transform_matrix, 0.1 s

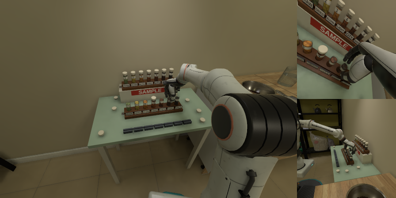R 703 101 102, 1 0 -100, 95 31 1, 44, tips 21 33 176, 34 99 178, 9 99 178, -14 58 91, -31 56 80. Base. Head 7 38. Camera 27 168 614, 78 10 -62, 13 -99 0
matrix: -0.309 0.951 0.009 0.703 0.951 0.309 -0.004 0.101 -0.007 0.007 -1.000 0.102; gripper: 0.044; thumb: 0.021 0.033 0.176; index: 0.034 0.099 0.178; middle: 0.009 0.099 0.178; ring: -0.014 0.058 0.091; little: -0.031 0.056 0.080
base: 0.000 0.000 0.000
head: 0.131 0.669

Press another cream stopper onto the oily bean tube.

matrix: -0.309 0.951 0.009 0.703 0.951 0.309 -0.004 0.100 -0.007 0.007 -1.000 0.127; index: 0.033 0.100 0.178; ring: -0.014 0.057 0.093; little: -0.030 0.056 0.082
